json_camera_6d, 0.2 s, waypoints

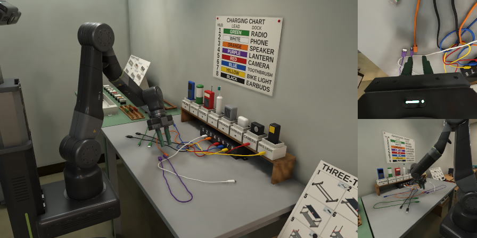R -58 109 1266, 26 97 -5, 83 -19 52, 25. Base. Camera 610, 1 -93 -36
{"arm": {"position": [-0.058, 0.109, 1.266], "rotation": [-0.494, 0.177, 0.851, 0.831, -0.191, 0.522], "gripper": 0.025}, "base": [0.000, 0.000, 0.000]}

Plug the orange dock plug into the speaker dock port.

{"arm": {"position": [-0.061, 0.111, 1.265], "rotation": [-0.479, 0.171, 0.861, 0.845, -0.175, 0.504], "gripper": 0.025}, "base": [0.000, 0.000, 0.000]}
